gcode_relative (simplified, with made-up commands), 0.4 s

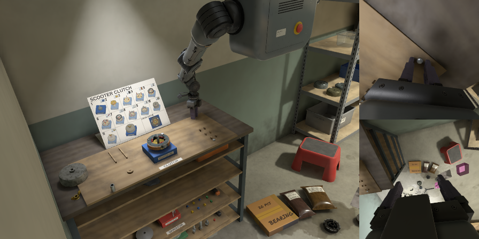R 453 -485 380, 0 0 -100, 0 -100 0, 94. L 489 47 28, 0 0 -100, 50 -87 0, 28. Base. Camera -776 904 899, 74 -44 -50, -54 -84 -7

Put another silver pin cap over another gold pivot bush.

T2 G91 G1 X-0.3 Y-0.2 Z-1.2 A0.0 B0.0 C0.0 S0.0
